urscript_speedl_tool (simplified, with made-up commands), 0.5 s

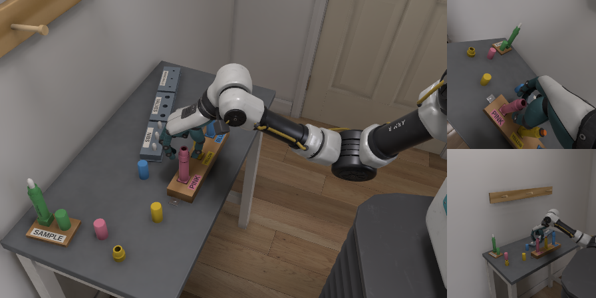R -58 713 692, 0 100 1, -100 0 4, 36, tips 15 21 124, 24 73 126, 7 73 125, -10 40 66, -22 39 60. Base. Camera 833, 4 71 71, 100 -5 0

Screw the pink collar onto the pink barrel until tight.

speedl(in_tool([-0.001, 0.002, 0.000, 0.00, 0.00, -1.86]), a=5)
rq_move(158)
set_thumb([0.000, 0.000, 0.000])
set_index([0.000, 0.000, 0.000])
set_middle([0.000, 0.000, 0.000])
set_ring([0.000, 0.000, 0.000])
set_little([0.000, 0.000, 0.000])
set_base([0.000, 0.000, 0.000])
